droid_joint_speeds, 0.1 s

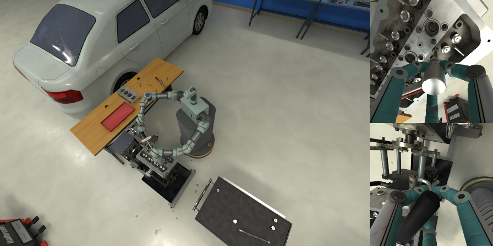R joints 107 34 -114 84 119 -78 -107, 625 -216 943, 25 5 -97, -97 7 -24, 5, tips 0 -13 148, 9 5 146, -8 -2 145. L joints 89 22 -72 59 118 -122 -18, 662 189 978, 13 -1 -99, 9 100 0, 15, tips 0 24 145, 12 -5 146, -9 -3 145. Torso joints 320. Base. Camera 617 780 2515, -25 -43 -87, -78 62 -9

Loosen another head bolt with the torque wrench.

[-0.09, -0.12, 0.11, -0.40, 0.11, -0.10, -0.34, 0.99, 0.000, 0.000, 0.000, 0.000, 0.000, 0.000, -0.009, 0.017, 0.009, 0.02, -0.01, 0.00, -0.07, 0.06, 0.01, 0.12, 0.81, 0.000, 0.000, 0.000, 0.000, 0.000, 0.000, 0.000, 0.000, 0.000, 0.000, 0.000, 0.000, 0.00]
